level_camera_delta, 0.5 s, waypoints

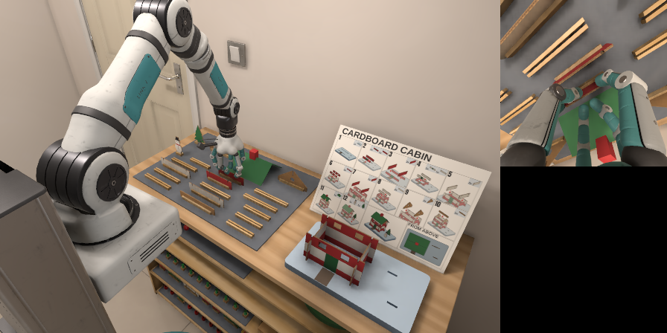R -81 717 975, 1 100 1, 61 -1 79, 19, tips 0 -16 147, 41 -13 147, 11 15 147, -10 15 147, -41 -13 147. Base. Camera 1577, -1 59 81, 100 1 0

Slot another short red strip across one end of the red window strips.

R500519499500500501499t500500499i500500500m500500500r500500500l500500500 B500500500
